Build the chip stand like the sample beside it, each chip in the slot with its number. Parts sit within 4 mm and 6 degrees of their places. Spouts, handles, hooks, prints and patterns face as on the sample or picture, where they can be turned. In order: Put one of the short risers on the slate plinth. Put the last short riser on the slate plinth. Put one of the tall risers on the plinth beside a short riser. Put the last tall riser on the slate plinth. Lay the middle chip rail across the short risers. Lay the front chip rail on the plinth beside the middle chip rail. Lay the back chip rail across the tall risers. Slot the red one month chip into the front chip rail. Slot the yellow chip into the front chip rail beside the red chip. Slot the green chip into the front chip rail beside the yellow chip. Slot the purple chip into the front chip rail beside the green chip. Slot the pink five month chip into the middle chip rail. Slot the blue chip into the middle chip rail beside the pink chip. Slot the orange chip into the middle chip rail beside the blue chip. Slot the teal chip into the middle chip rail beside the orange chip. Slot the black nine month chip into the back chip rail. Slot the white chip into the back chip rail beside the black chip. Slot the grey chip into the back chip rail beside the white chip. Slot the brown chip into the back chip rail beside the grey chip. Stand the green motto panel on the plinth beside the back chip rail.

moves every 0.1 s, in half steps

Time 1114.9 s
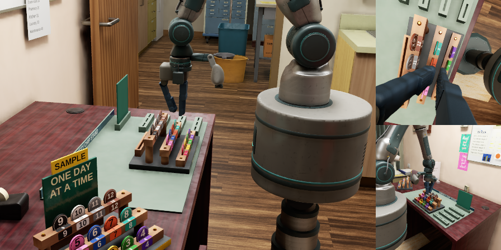C520 R500624604501600504599499486008e542474600

R550562552514500499500
R539546538
R525530524504500499500
R512514511
hold
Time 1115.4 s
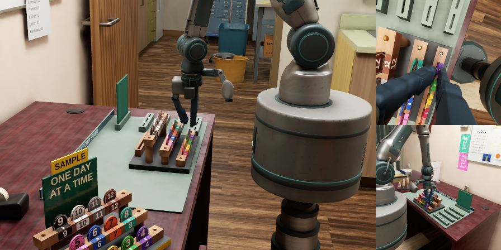C520 R508635613503599511599499487008e534479604

hold
hold
R501502502
R501508502501502502500
R501518502
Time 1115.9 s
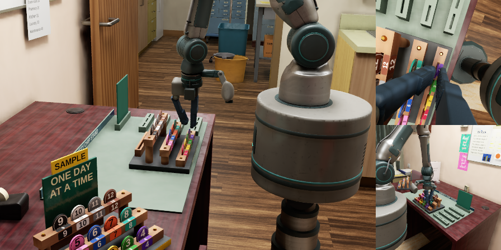C520 R508636613502599511599499486008e533480604

R503524500
R503528500
R503526500
R503520500
R503514500
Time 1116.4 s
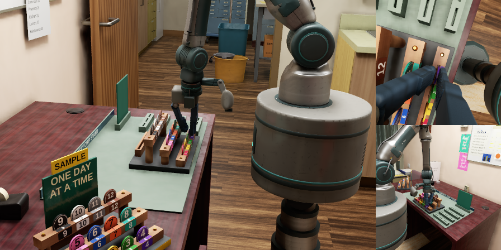C520 R508642613502599511599499485008e527485604

hold
R503502500
hold
hold
hold
R500498500
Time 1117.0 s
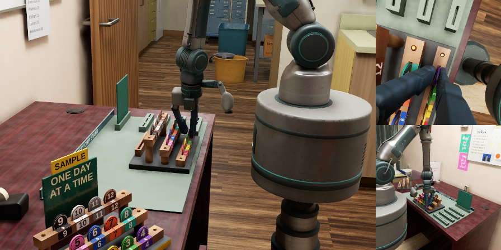C520 R508644613502599511599499485008e526486604

R498498501500500500492
hold
hold
hold
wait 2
R502498499498500501500
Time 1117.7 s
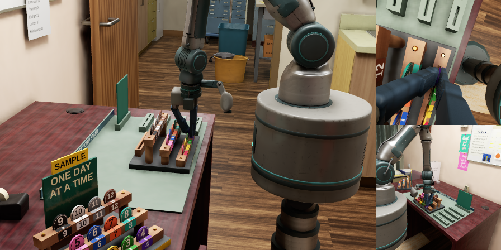C520 R507643613502599511599499485002e525486604

R502496499496500501500
R503496500490500500500
R503498500488500502500
R503500500487500503500
R503500500487500503500
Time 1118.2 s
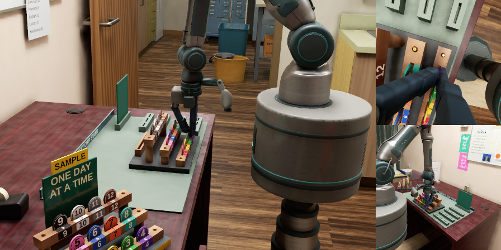C520 R507643613501600504599499485002e526485608

R503498500486500501500
R503498500486500501500
R502498499487500503500
R502498499487500503500
R502498499488500502500
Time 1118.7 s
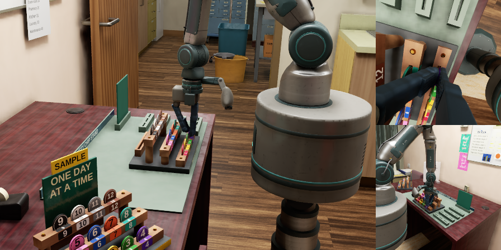C520 R508643613500600492599499485002e527486614

R500500500491498502500
hold
R502498499498500501500
R502498499
hold
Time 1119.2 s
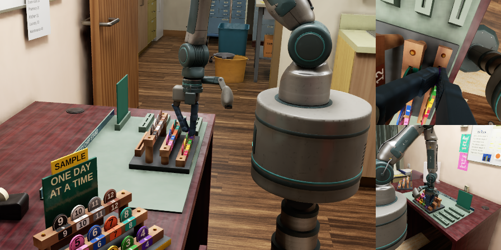C520 R507643613499599488599499485002e527486616

hold
R502498499500500500507
hold
R502498499500500500510
R503498500
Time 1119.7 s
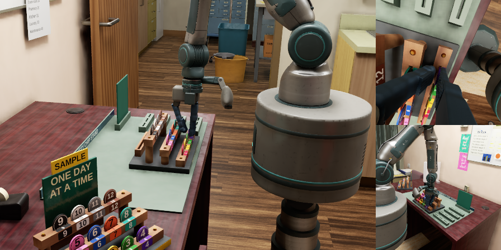C520 R507643612499599488599499485014e527486616

R503498500
R503498500
hold
R503498500500500500493
hold
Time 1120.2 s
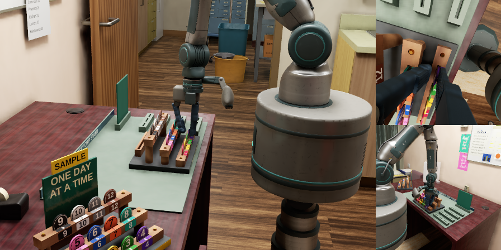C520 R508643612499599488599499485015e527486616

hold
hold
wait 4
R503500497
hold
hold
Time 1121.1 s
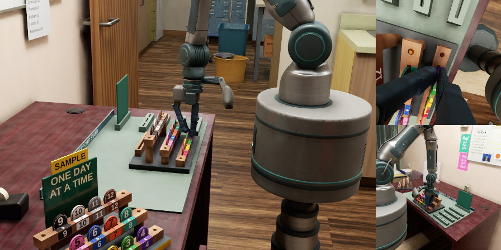C520 R508643612499599488599499485006e527486616

hold
R503486500
R503470500
R501444502
R498422501
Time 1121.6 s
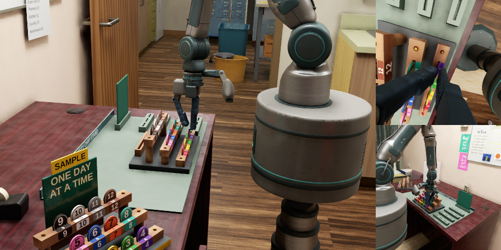C520 R508636613499599488599499485006e532482614

R487406513503500500500
R475404526503500500510
R458412540504500499500
R442424550504500499500
R431438558504500499500
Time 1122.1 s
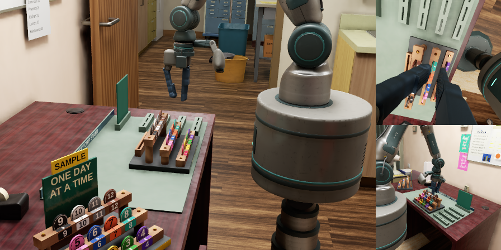C520 R498614621499600491599499485016e549471612

R425450563504498499500
R422462569504498499500
R419470568506500501500
R419476568506500501500
R419480568506500501500
